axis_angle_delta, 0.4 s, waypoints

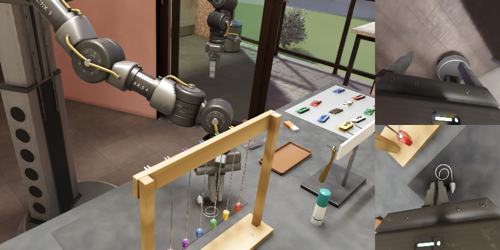R 660 -354 26, 10 -18 -98, -87 -49 0, 6. L 508 378 80, 0 0 -100, 0 -100 0, 110. Base. Camera 746 -1027 609, -21 84 -49, 96 26 4

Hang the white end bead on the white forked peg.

right position: -3.7 -0.3 14.6; rotation: -0.54 -0.75 0.37 19.3; gripper: 0.0
left position: 0.0 0.0 0.1
base: 0.0 0.0 0.0
